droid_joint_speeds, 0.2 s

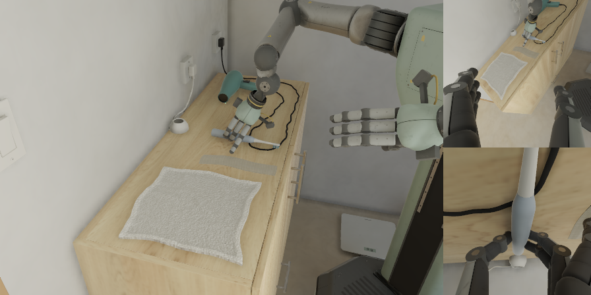R joints 105 83 -124 125 -72 -37 86, 427 -488 22, 32 -34 -88, 73 69 0, 20, tips 0 -15 143, 23 103 128, 0 23 144, -23 19 144. L joints 66 57 -39 128 -65 17 146, 463 66 305, 16 -81 -56, -90 12 -43, 126, tips 0 76 145, 23 -74 147, 0 -74 147, -23 -74 147. Torso joints 734. Camera 980 452 655, -40 -75 -53, -88 48 0

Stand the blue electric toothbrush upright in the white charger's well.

[0.20, 0.08, 0.24, 0.13, -0.45, 0.12, -0.09, 0.96, 0.000, 0.000, 0.000, 0.000, 0.000, 0.000, 0.000, 0.000, 0.000, 0.000, 0.000, 0.000, 0.00, 0.00, 0.00, 0.00, 0.00, 0.00, 0.00, 0.00, 0.000, 0.000, 0.000, 0.000, 0.000, 0.000, 0.000, 0.000, 0.000, 0.000, 0.000, 0.000, -0.001]
